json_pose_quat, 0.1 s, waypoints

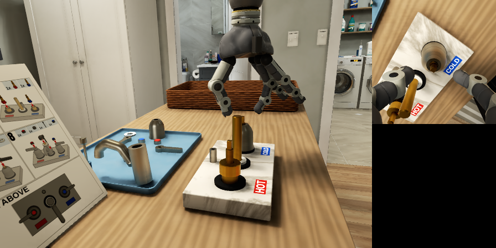R 468 -54 983, 2 -1 -100, -79 -61 -1, 55, tips 0 -40 175, 30 122 160, 0 38 178, -30 125 157. Base. Camera 327 537 1117, 43 -86 -28, -90 -43 -5
{"arm": {"position": [0.468, -0.054, 0.983], "rotation": [0.001, 0.896, -0.443, 0.010], "gripper": 0.055, "thumb": [0.000, -0.040, 0.175], "index": [0.030, 0.122, 0.160], "middle": [0.000, 0.038, 0.178], "ring": [-0.030, 0.125, 0.157]}, "base": [0.000, 0.000, 0.000]}

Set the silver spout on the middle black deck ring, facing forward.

{"arm": {"position": [0.468, -0.054, 0.988], "rotation": [0.001, 0.896, -0.445, 0.003], "gripper": 0.056, "thumb": [0.000, -0.040, 0.176], "index": [0.030, 0.126, 0.156], "ring": [-0.030, 0.124, 0.157]}}
